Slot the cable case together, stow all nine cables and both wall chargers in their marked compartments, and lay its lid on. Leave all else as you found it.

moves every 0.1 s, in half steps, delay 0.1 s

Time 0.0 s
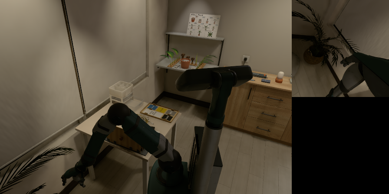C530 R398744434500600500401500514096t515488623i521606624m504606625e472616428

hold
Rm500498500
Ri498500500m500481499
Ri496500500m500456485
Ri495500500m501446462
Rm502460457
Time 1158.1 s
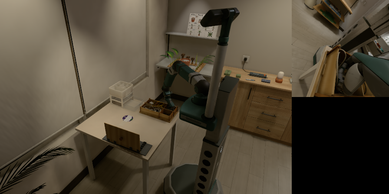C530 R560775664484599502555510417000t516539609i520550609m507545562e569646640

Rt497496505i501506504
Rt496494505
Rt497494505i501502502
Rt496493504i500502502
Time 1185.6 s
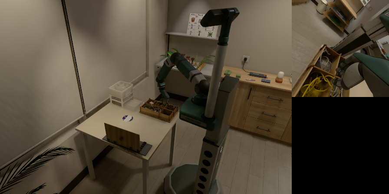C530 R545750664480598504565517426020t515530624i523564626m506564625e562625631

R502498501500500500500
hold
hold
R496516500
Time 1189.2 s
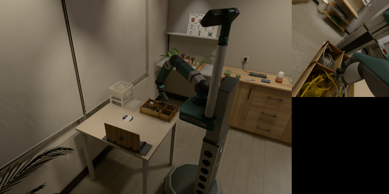C530 R544757664480598504566517427000t514541624i524546624m505551626e561631633

hold
hold
hold
R498498499
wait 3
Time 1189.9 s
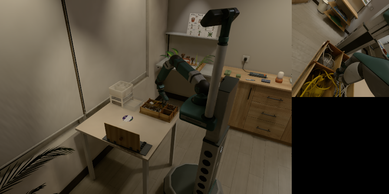C530 R544756664480598504566517427000t514541624i524546624m505551626e560631632

R505488496502494504500
R507476492504490509500
R507470492505484512500
R505470496504480514500
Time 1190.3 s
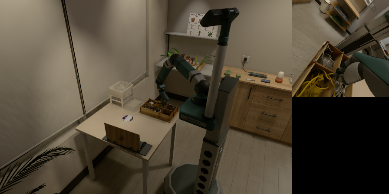C530 R544754664477597505568520429000t514541624i524546624m505551626e561627631

R503470502505470519500
R506470506507462525500
R507472508508458526500
R507474508509458521500
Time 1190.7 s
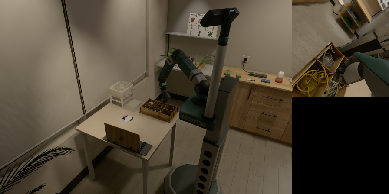C530 R545747664461592502578534448000t514541624i524546624m505550625e566616628

R503482506506472513500
hold
hold
hold
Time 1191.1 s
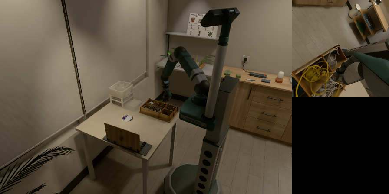C530 R545744665453588498582543463000t514541624i524546624m505549625e568613627

hold
hold
R500500500500500500500
R500500500498500499500
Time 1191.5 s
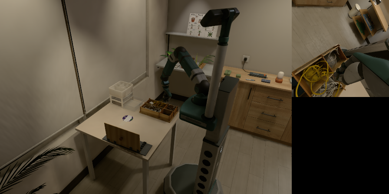C530 R545744665453588498582542462000t514541624i524546624m505549625e568613627

R500500500488502493500
R500500500474502485500
R498500503467504481500
R498500503464504479500
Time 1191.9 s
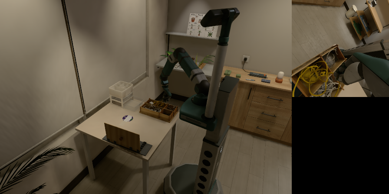C530 R545744664458590490584535458000t514541624i524546624m505550625e567616629

R499500502464504479500
R500498500464502479500
R499492497472502484500
R500486496483500490500
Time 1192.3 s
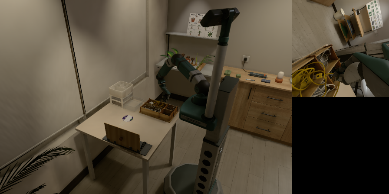C530 R545744664472590466586507450000t514541624i524546624m505550626e563634635

R502486497491500495500
hold
hold
hold
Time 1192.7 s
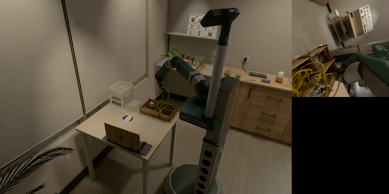C530 R546742663475589461586502449000t514541624i524546624m505550626e563635635

hold
hold
hold
hold
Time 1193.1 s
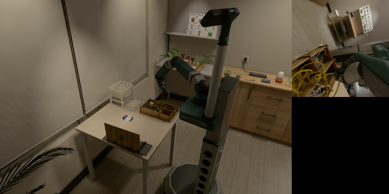C530 R546742663475589461586502449000t514541624i524546624m505550626e563635635

hold
R493502508505506496500
R485506517510512490500
R482506519513514486500
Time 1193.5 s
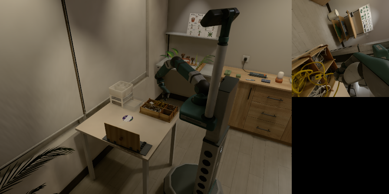C530 R545742664476589462585501448000t514541624i524546624m505550626e563635635

R482506519512514488500
R482504519510514490500
R482504519512512491500
R483502520511512493500
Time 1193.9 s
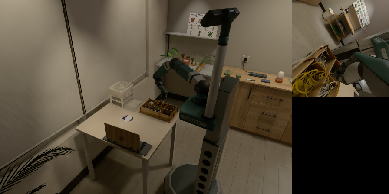C530 R542743668480594472580499440000t514541624i524546624m505550626e561639635

R483502520512510495500
R482502522511508497500
R483502520511508497500
R490502513
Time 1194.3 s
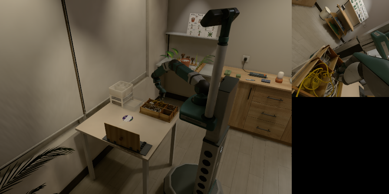C530 R538744673482597481575501434000t514541624i524546624m505550626e560642635

hold
hold
hold
hold
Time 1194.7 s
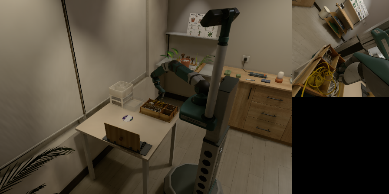C530 R537744674483597484574502433000t514541624i524546624m505550626e559643635

hold
hold
hold
hold
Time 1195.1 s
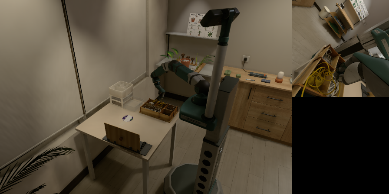C530 R537744674483597484574502433000t514541624i524546624m505550626e559643635

R508504498500498504500
R516508496501494510500
R524510495502492513500
R523508497504492514500
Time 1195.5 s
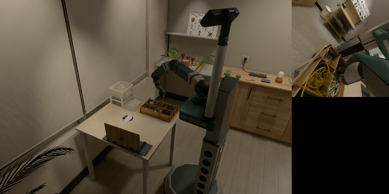C530 R539745674479597484576506435000t514541624i524546624m505550626e561639635

R523508500504492514500
R523504504505492515500
R522502506505492515500
R520500509506492513500
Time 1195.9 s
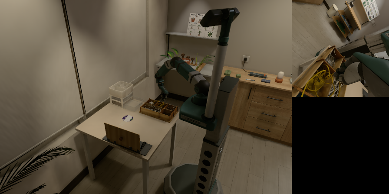C530 R543747674471595486578515440000t514541624i524546624m505550626e565633636

R521500512505492512500
R519500511505492512500
R512500507503494506500
hold
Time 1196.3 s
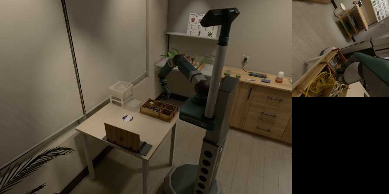C530 R547747676464593487580523445000t514541624i524546624m505550626e568631636

hold
R498500499
hold
hold
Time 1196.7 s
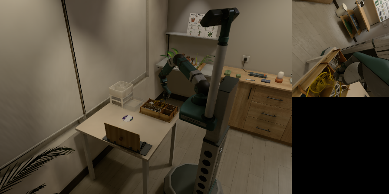C530 R548747677463592487580524446000t514541624i524546624m505550626e568630636

R501502503509476517500
R500504507516452532500
R502504508520440537500
R499504509520438533500
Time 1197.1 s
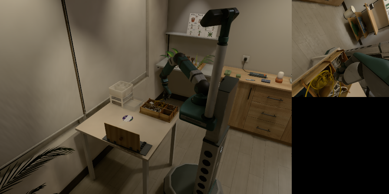C530 R547747677455588485584536460000t514541624i524546624m505549625e570626635

R497504510522436529500
R494504510524434526500
R494504510525434521500
R492502509527432518500
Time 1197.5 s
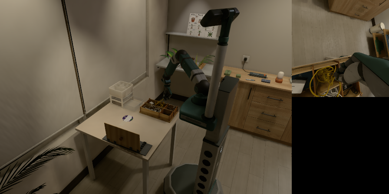C530 R546748679446580474580558513000t514541624i524546624m505549625e573619634

R488502509527432513500
R486502508529432510500
R483502509530432508500
R483502509530432504500
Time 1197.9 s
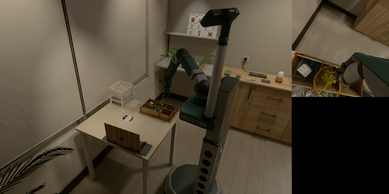C530 R544748681452581465561559553000t514542624i524546624m505549625e573617633

R482502508530434501500
R483502506529438498500
R489502503520460498500
hold
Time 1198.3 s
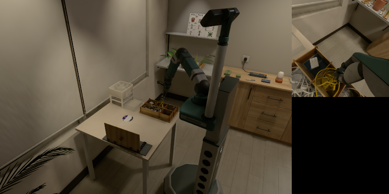C530 R541749682470589464523543587000t514542624i524546624m505549625e572616631

hold
hold
R499500502502500501500
hold
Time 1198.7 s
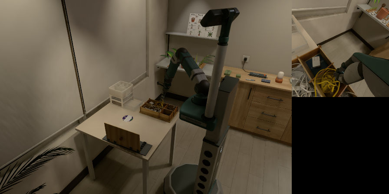C530 R541749682471589465521542589000t514542624i524546624m505549625e572616631

R500500500
hold
R497500501504494500500
R492502507520480502500
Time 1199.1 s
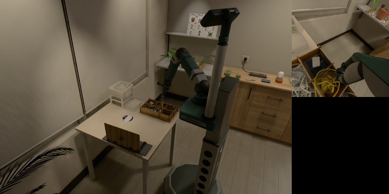C530 R541749683471589466520541589000t514542624i524546624m505549625e572616631

R484506512531468502500
R481508512539462500500
R481508512540462498500
R482508511541464496500
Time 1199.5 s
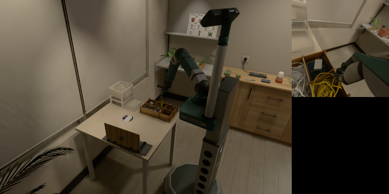C530 R538751686477595481498520598000t514542624i524546624m505549625e571617631

R482508511542466495500
R481508512545466494500
R485508510538472494500
R491506504523486497500
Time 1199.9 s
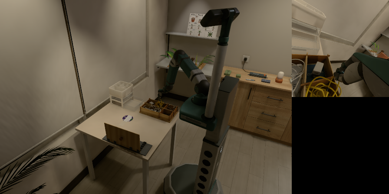C530 R535752689483598505474490596000t514542624i524546624m505549625e568620632

R497502501507496500500
R498500499
hold
hold
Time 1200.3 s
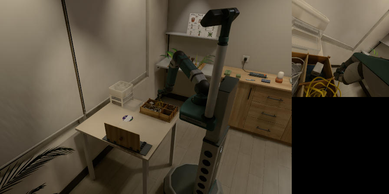C530 R534753690483598510470485594000t514542624i524546624m505549625e567622633

R500500500
hold
R502506497504498500500
R503512490512496500500
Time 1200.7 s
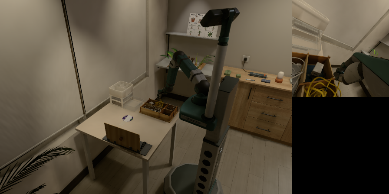C530 R534753689483598511470484594000t514542624i524546624m505549625e567623633

R504518486515494502500
R502518485518494501500
R502516485514492499500
R504516486514492496500
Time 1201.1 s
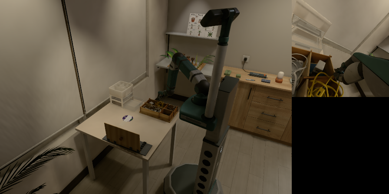C530 R535756687482596521465474590000t514542624i524546624m505549625e566627634

R502514485511490493500
R503514483509488489500
R503512483506486485500
R503512483506486485500
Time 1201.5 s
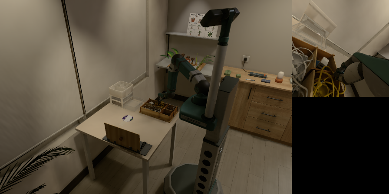C530 R536759684487596527456471585000t514542624i524546624m505549625e565630635

hold
R500504496502496497500
hold
hold
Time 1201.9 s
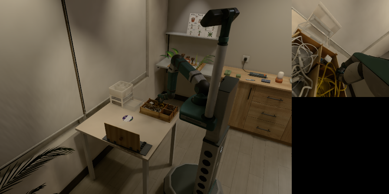C530 R536760683491595528451471582000t514542624i524546624m505549625e564631634

R500504496500496493500
R503510490498490487500
R503512488498488483500
R503512488498488483500
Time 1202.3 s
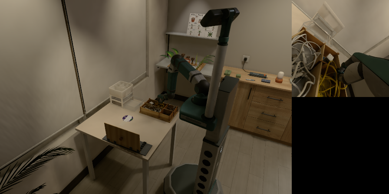C530 R537762681496596527445475580000t514542624i524546624m505549625e564631634

R503512490496488484500
R503514490495490485500
R502514489493492489500
R502514489492494491500
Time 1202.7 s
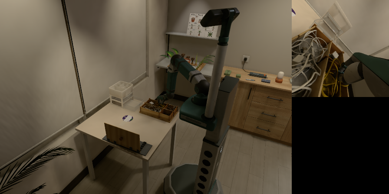C530 R538764679503597525438483576000t514542624i524546624m505549625e563630634

R503512490491496492500
R502512492491498492500
R501508494
hold
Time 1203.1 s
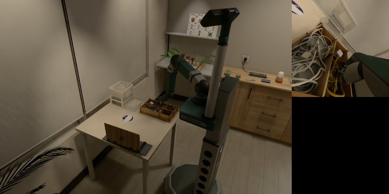C530 R538767677508598519435491575000t514542624i524546624m505549625e563631634

hold
hold
hold
hold
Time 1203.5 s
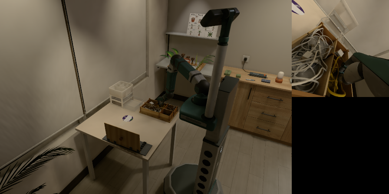C530 R538767677509598519435491575000t514542624i524546624m505549625e563631634

hold
hold
hold
hold
